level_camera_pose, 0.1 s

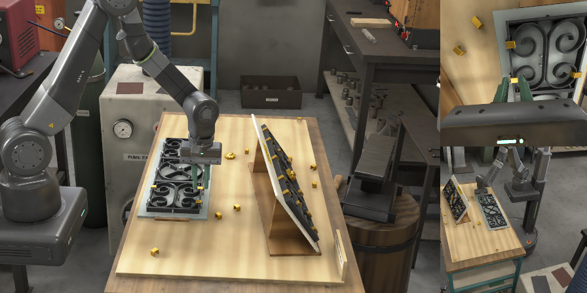R -33 806 1400, 0 100 0, -100 0 4, 20. Base. Camera 858, 1 44 90, 100 -3 0
R492702600500600500400500504020 B500500500

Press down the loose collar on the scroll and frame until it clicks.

R494701600500600500400500504020
